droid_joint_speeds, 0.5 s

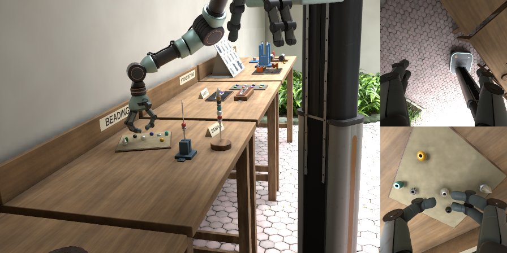R joints -9 42 73 45 -69 -24, 337 -531 43, -1 1 -100, 98 20 0, 25, tips 0 -21 129, 12 20 130, -12 20 130. L joints -18 137 122 123 -51 118, 412 361 448, 0 0 -100, 0 -100 0, 126, tips 0 75 145, 12 -74 147, -12 -74 147. Torso joints 927. Base. Camera 819 946 501, -41 -87 -28, -90 44 -7

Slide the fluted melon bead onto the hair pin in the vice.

[0.01, -0.01, -0.01, -0.01, 0.00, -0.01, 0.81, 0.000, 0.000, 0.000, 0.000, 0.000, 0.000, 0.000, 0.000, 0.000, 0.00, 0.00, 0.00, 0.00, 0.00, 0.00, 0.00, 0.000, 0.000, 0.000, 0.000, 0.000, 0.000, 0.000, 0.000, 0.000, 0.000, 0.000, 0.000, 0.000]
